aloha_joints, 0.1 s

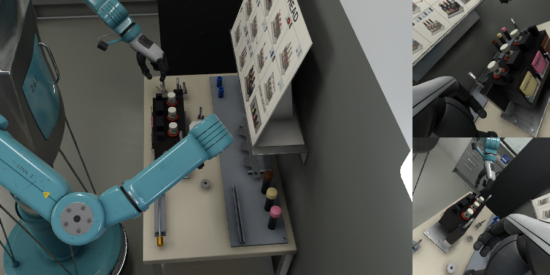R joints 63 39 -47 83 93 -86 -55, 505 -194 219, 0 0 -100, 1 100 0, 32, tips 15 23 124, 24 70 125, 7 71 125. L joints 27 58 -46 132 29 -58 39, 405 184 132, 11 -7 -99, -89 44 -13, 15, tips 15 -25 124, 15 -66 125, 6 -43 74. Torso joints 359. Base. Camera 447 -846 1075, 7 64 -77, 100 -9 2
[0.466, 1.015, -0.811, 2.309, 0.507, -1.015, 0.684, 0.16, 0.015, -0.025, 0.124, 0.015, -0.066, 0.125, 0.006, -0.043, 0.074, 1.108, 0.682, -0.819, 1.451, 1.626, -1.501, -0.964, 0.34, 0.015, 0.023, 0.124, 0.024, 0.070, 0.125, 0.007, 0.071, 0.125, 0.359, 0.000, 0.000, 0.000]

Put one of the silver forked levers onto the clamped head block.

[0.475, 1.005, -0.823, 2.271, 0.483, -1.068, 0.750, 0.09, 0.016, -0.028, 0.124, 0.016, -0.061, 0.124, 0.006, -0.043, 0.074, 1.107, 0.682, -0.820, 1.450, 1.626, -1.500, -0.965, 0.34, 0.015, 0.023, 0.124, 0.024, 0.071, 0.125, 0.007, 0.070, 0.125, 0.360, 0.000, 0.000, 0.000]
